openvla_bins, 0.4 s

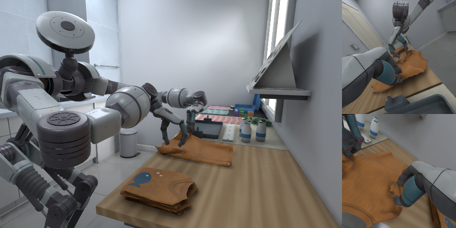R 14 127 895, 5 98 17, 95 1 -31, 45, tips 22 26 153, 30 90 154, 6 91 154. L 110 87 1090, -13 97 -23, 25 25 93, 0, tips 19 -48 154, 30 -64 155, 6 -63 154. Base. Camera 358, 1 -98 -19

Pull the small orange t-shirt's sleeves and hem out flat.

127 147 132 128 133 129 96 128 128 128 128 128 128 128 128 128 128 128 128 128 128 128 0 128 128 128 128 128 128 128 128 128 128 128 128
